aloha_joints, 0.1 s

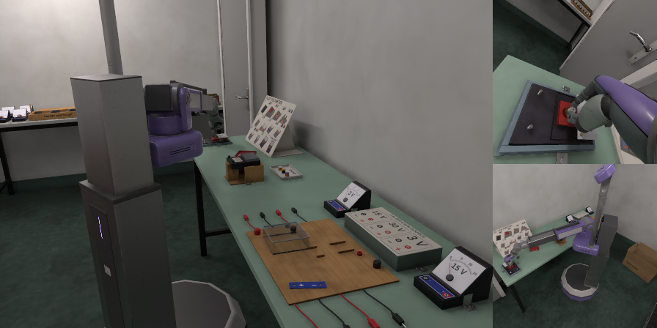R joints -36 79 245 1 -42 -2, 702 505 57, 0 0 -100, 79 61 0, 0, tips 16 40 121, 16 63 122, 6 33 74, -8 29 68, -17 31 60. Torso joints 696. Base. Camera -777 -1274 606, 67 68 -31, 71 -71 -4
[-0.637, 1.379, 0.245, 0.024, -0.729, -0.036, 0.00, 0.016, 0.040, 0.121, 0.016, 0.063, 0.122, 0.006, 0.033, 0.074, -0.008, 0.029, 0.068, -0.017, 0.031, 0.060, 0.696, 0.000, 0.000, 0.000]

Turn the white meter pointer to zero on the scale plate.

[-0.639, 1.380, 0.245, 0.012, -0.730, -0.025, 0.01, 0.016, 0.041, 0.121, 0.016, 0.062, 0.122, 0.006, 0.033, 0.074, -0.008, 0.029, 0.067, -0.016, 0.031, 0.061, 0.696, 0.000, 0.000, 0.000]
